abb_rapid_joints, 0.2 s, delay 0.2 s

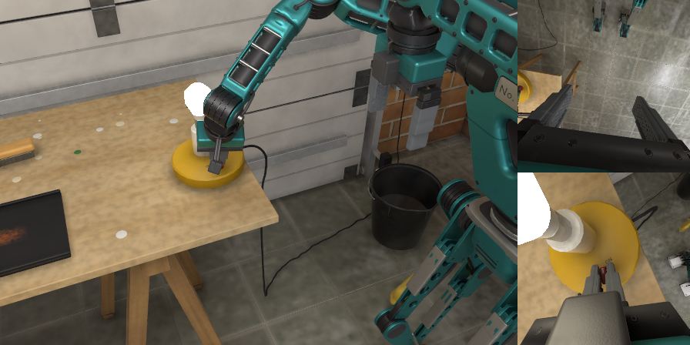R joints -67 147 36 78 -81 73 -39, 527 -376 899, -3 -44 -90, -97 25 -9, 11. L joints 129 11 -90 90 -52 97 -99, 346 -22 1172, 0 0 -100, 0 100 0, 94. Torso joints 176. Camera 765 490 1611, -27 -71 -65, -93 37 -2
T_ROB_R: MoveAbsJ [-66.7,146.8,36.4,77.9,-81.3,73.1,-38.8], vmax, fine, tool0;
T_ROB_R: g_MoveTo 11.1;
T_ROB_L: MoveAbsJ [128.8,10.8,-90.2,89.6,-51.7,96.8,-98.9], vmax, fine, tool0;
T_ROB_L: g_MoveTo 94.0;
Set_torso [175.7];

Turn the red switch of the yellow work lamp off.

T_ROB_R: MoveAbsJ [-64.3,144.6,35.1,83.7,-86.3,68.5,-47.6], vmax, fine, tool0;
T_ROB_R: g_MoveTo 7.4;
T_ROB_L: MoveAbsJ [128.8,10.8,-90.2,89.5,-51.8,96.9,-98.9], vmax, fine, tool0;
